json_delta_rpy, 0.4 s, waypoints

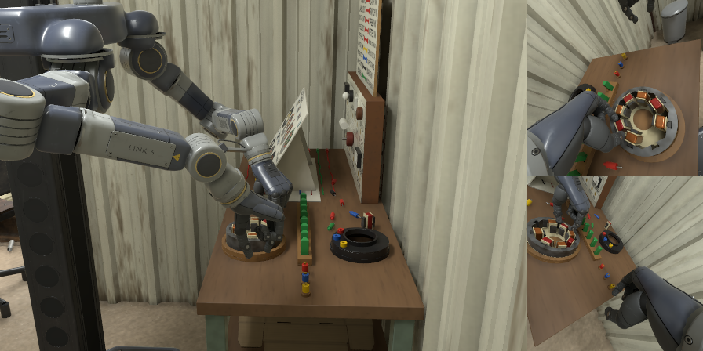R 416 -277 119, 0 0 -100, 82 58 0, 13, tips 15 27 124, 15 67 126, 6 43 74, -10 40 66, -21 39 60. L 418 -5 60, -8 3 -100, -72 69 8, 12, tips 15 -28 124, 15 -66 126, 7 -45 63, -10 -42 56, -22 -41 51. Base. Camera 489 -1177 583, -6 94 -33, 100 6 -1

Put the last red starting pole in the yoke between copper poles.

{"right": {"position": {"x": 0.1, "y": -0.1, "z": -0.1}, "grip": 0.13, "thumb": {"thumb_x": -0.1, "thumb_y": 0.1, "thumb_z": 0.0}, "index": {"index_x": -0.2, "index_y": 0.1, "index_z": -0.1}, "middle": {"middle_x": -0.1, "middle_y": -0.5, "middle_z": -0.7}, "ring": {"ring_x": -0.1, "ring_y": -0.1, "ring_z": -0.1}, "little": {"little_x": 0.3, "little_y": 0.1, "little_z": 0.1}}, "left": {"position": {"x": 23.9, "y": 7.2, "z": 17.6}, "rotation": {"roll": 2.1, "pitch": -2.9, "yaw": -2.1}, "thumb": {"thumb_x": 0.1, "thumb_y": 0.2, "thumb_z": 0.1}, "index": {"index_x": 0.0, "index_y": -1.0, "index_z": 0.0}, "middle": {"middle_x": 0.0, "middle_y": 2.0, "middle_z": 4.0}, "ring": {"ring_x": 0.0, "ring_y": 1.0, "ring_z": 4.0}, "little": {"little_x": 0.0, "little_y": 0.0, "little_z": 2.0}}, "base": {"forward": 0.0, "left": -0.1, "turn_left": 0.0}}
